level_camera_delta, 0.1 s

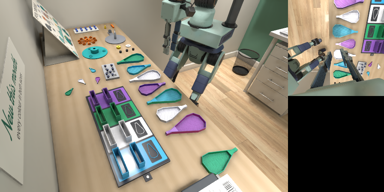R 122 336 666, 1 100 1, -73 1 -68, 36. Base. Camera 543, 2 68 73, 100 -3 0

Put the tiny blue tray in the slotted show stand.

R464529507499469501500
